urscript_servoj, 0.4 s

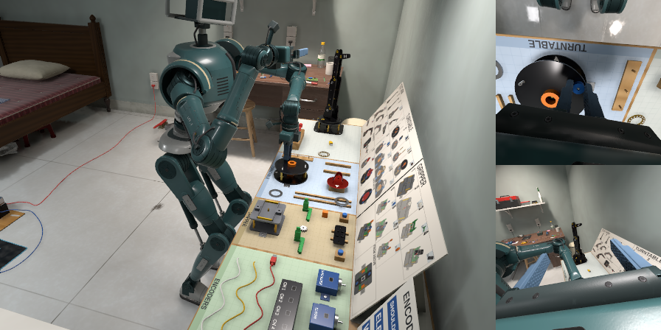R joints 55 48 -11 126 -72 58 -10, 381 -107 1293, 29 95 -7, 95 -29 9, 110. L joints 81 16 -100 100 -101 79 -103, 387 4 846, 0 0 -100, 16 99 0, 20. Torso joints 393. Base. Camera 602 -1325 1547, -24 84 -49, 96 29 2
servoj([0.9524, 0.8412, -0.1925, 2.1974, -1.2516, 1.0142, -0.1748]) # right
rq_move(0) # right
servoj([1.4069, 0.2812, -1.7540, 1.7531, -1.7704, 1.3764, -1.7914]) # left
rq_move(209) # left
set_torso([0.393])
set_base([0.000, 0.000, 0.0000])

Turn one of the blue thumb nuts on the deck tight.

servoj([0.9513, 0.8417, -0.1914, 2.1978, -1.2509, 1.0142, -0.1753]) # right
servoj([1.4243, 0.2788, -1.7706, 1.7572, -1.7573, 1.3529, -2.1492]) # left
rq_move(231) # left
